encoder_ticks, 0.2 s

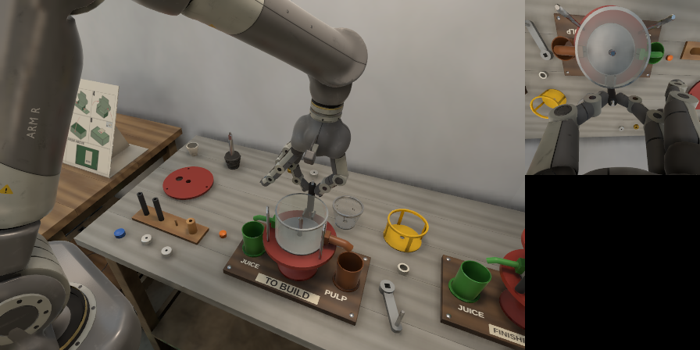R joints 7 23 -13 98 -11 73 -148, 576 -142 209, -2 6 -100, -25 97 6, 9, tips 0 -18 175, 30 101 174, 0 15 177, -30 95 176. Torso joints 704. Base. Camera 98 -404 658, 60 51 -61, 63 -77 -3
2125,2312,1903,3162,1922,2876,367,9,0,-18,175,30,101,174,0,15,177,-30,95,176,704,0,0,2048

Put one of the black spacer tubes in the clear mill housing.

2128,2320,1906,3174,1933,2851,372,0,0,-6,170,30,107,171,0,-3,169,-30,95,176,704,0,0,2048
